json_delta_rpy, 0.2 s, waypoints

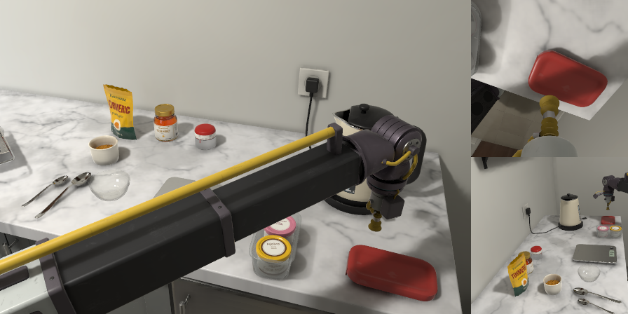R 70 -880 1023, 0 0 -100, -12 -99 0, 40. Camera -372 -346 1589, 75 -39 -54, -47 -88 0

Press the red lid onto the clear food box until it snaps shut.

{"arm": {"position": {"x": -28.8, "y": -22.3, "z": -0.2}, "rotation": {"roll": 0.0, "pitch": 0.0, "yaw": -8.0}}}
